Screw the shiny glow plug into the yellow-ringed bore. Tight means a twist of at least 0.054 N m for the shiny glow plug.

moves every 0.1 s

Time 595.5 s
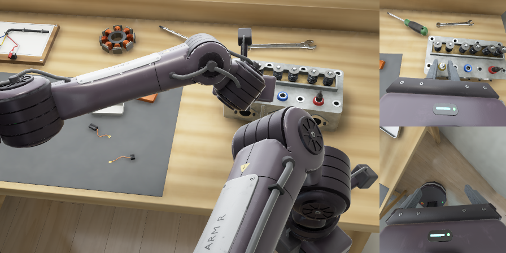C553 R529680329500600500560500420110e487600266 L519699432514574565598499479020e429647375

hold
hold
hold
L497498499500503500500e497505507
L498498499500509500500e491511521
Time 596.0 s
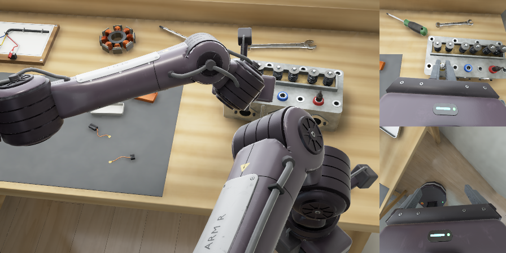C553 R529680329500600500560500420110e487600266 L520699432515575565598500478012e428647377

L498498499500515499500
L498498499500520499500
L498498499500523500500
L498499499501523500500
L498499498501523500500
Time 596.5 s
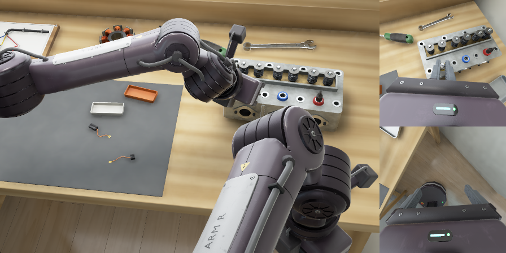C553 R529679329500600500560500420110e486600265 L520699431541574554580499440011e416655396

L498499498500523501500
L498499498500523501500
L498499498500523500500
L498499498500524500500
L498499498501524501500
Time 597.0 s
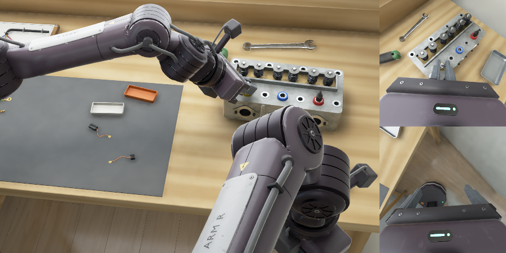C553 R528679329500600500560500420110e486600265 L521699431560574530546499411011e404657407

L497499498501523501500
L497499498500523500500
L497499498500523500500
L497499498501523500500
L497500498501523501500e513484493
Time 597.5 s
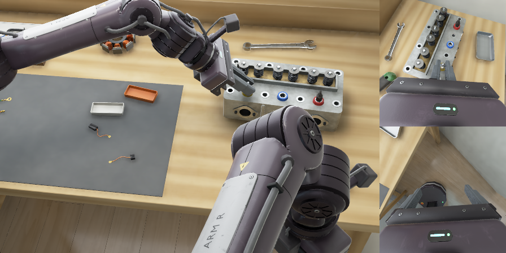C553 R528679329500600500560500420110e486600265 L521699430568574501503499400011e401655409

L497500498501523501500
L497500498501520501500
L497500498500515501500
L497501498500511500500e529485473
L497500499501510500500e526489472
